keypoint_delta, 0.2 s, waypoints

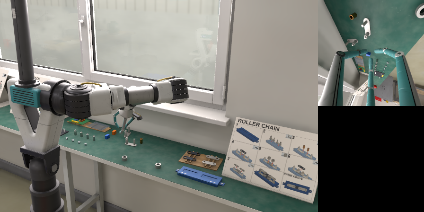R -209 773 1684, -27 85 46, -83 4 -56, 27, tips 0 -20 200, 17 10 200, -17 10 200. Base. Camera 893, 0 35 94, 100 -1 0

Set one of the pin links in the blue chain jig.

R500506539524523461524522461t500500500i500500500m500500500 B500500500
